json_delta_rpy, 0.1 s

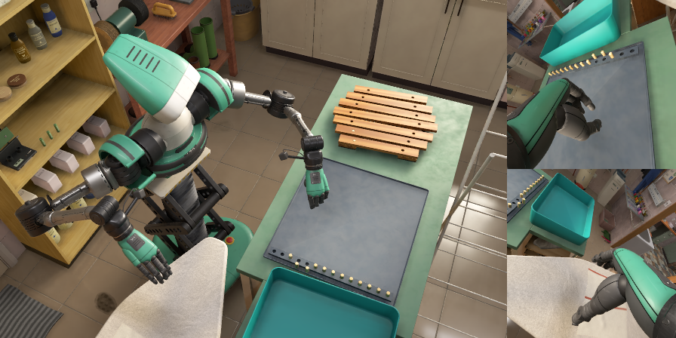R 346 -398 272, 0 0 -100, 100 0 0, 96, tips 15 -12 123, 21 106 124, 4 106 125, -12 107 122, -28 104 102. L 534 151 85, 0 0 -100, -68 73 0, 9, tips 15 -30 124, 15 -64 125, 6 -43 74, -10 -40 66, -22 -39 59. Base. Camera 1015 -687 1449, -42 48 -77, 79 60 -6

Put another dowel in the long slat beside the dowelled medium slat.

{"left": {"position": {"x": 4.8, "y": -23.5, "z": -0.6}, "rotation": {"roll": -0.2, "pitch": -0.2, "yaw": -1.2}, "grip": 0.10}}
